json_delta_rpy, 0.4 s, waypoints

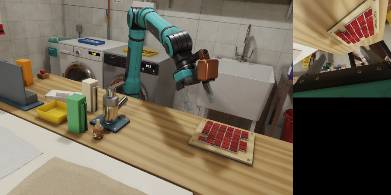R 675 438 140, 39 50 -77, -79 61 0, 110. Camera 1385 408 441, -89 -20 -40, -25 96 8

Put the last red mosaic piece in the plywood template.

{"done": true}
